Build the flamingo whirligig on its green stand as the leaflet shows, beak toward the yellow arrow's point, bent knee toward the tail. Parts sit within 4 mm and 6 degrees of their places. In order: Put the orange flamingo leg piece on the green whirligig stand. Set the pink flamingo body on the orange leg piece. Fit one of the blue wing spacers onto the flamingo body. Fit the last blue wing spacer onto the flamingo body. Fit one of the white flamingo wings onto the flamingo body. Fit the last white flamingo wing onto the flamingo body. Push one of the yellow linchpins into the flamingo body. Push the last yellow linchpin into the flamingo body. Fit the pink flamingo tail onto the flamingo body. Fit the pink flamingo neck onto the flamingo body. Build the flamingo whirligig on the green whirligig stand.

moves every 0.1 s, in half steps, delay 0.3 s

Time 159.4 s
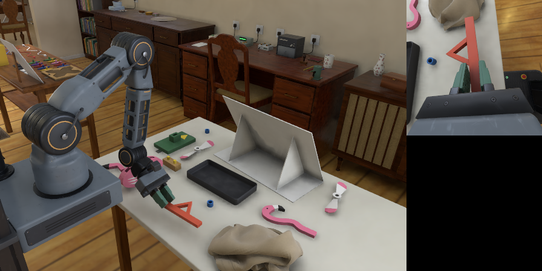C528 R476676462561559448434503425021e451562494

R496472529506530476500
R496472529506532476500
R496472529507532478500
R494474530507532478500
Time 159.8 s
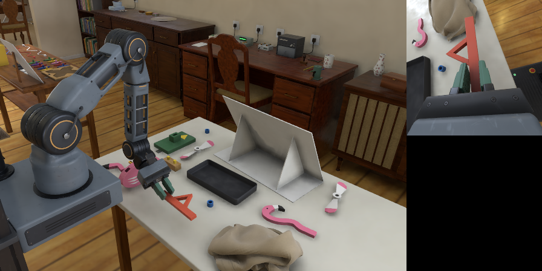C528 R475671467558553437421515440021e446560496

R494474530505532479500
R491472529504532477500
R491472529505534479500
R490472531505534479500
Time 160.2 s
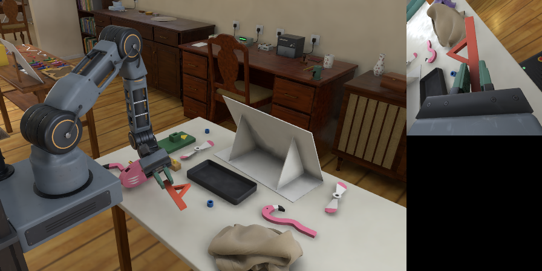C528 R474665473550547427413531461021e442558498

R490472531505534479500
R490472531505532479500
R490472531506532481500
R489472534506534481500
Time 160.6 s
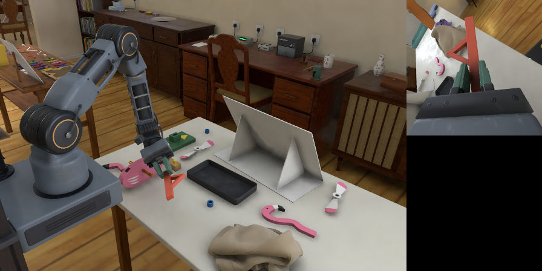C528 R472659480538543418412545484021e440557498

R487472535505534479500
R487472535505534479500
R488472536506534481500
R488472538506534481500
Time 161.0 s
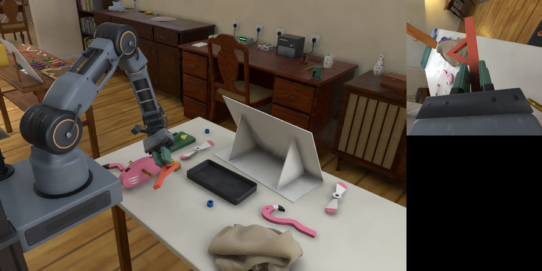C528 R470653487523543413419558506021e439556498

R488472538504534482500
R488472538504534482500
R490472538504534482500
R491472539505534479500
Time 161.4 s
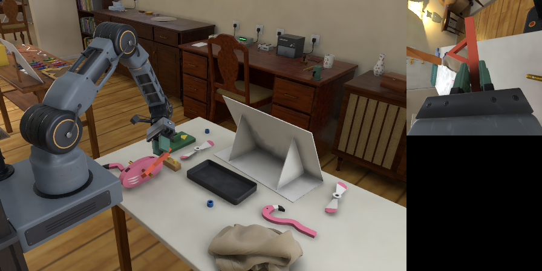C528 R467647494508544411432568528021e439556498

R490470542505534479500
R490470542504534482500
R492470543504534482500
R492472543503534480500
